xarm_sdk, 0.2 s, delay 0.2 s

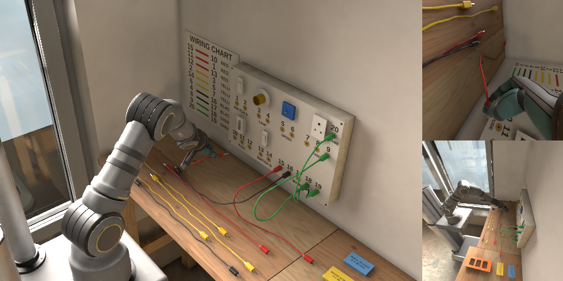R 581 225 112, 63 -32 -71, 30 94 -15, 1, tips 13 30 104, 13 50 105, 6 38 53. Base. Camera -183 -690 993, 52 64 -57, 77 -63 0
arm.set_servo_cartesian([581.5, 225.0, 111.6, -167.8, 43.6, 170.8])
arm.set_gripper_position(9)
arm.move_thumb(13.1, 30.3, 103.7)
arm.move_index(13.4, 49.9, 104.8)
arm.move_middle(5.6, 37.7, 52.8)
base.move(0.0, 0.0, 0.0)

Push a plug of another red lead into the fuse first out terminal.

arm.set_servo_cartesian([605.4, 211.8, 134.2, -179.1, 44.4, 181.1])
arm.set_gripper_position(0)
arm.move_thumb(14.5, 46.4, 97.1)
arm.move_index(16.1, 33.3, 97.4)
arm.move_middle(5.5, 37.7, 52.8)
